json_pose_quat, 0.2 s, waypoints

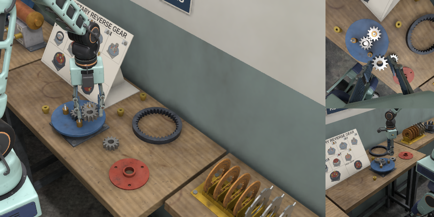R 364 162 128, 1 -1 -100, 93 -37 1, 52. Base. Camera -28 -714 934, 48 61 -64, 82 -57 7
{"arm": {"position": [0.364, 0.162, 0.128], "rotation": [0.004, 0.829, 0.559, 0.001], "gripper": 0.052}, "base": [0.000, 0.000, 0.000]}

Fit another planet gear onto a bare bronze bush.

{"arm": {"position": [0.347, 0.187, 0.125], "rotation": [0.001, 0.828, 0.561, 0.001], "gripper": 0.043}}
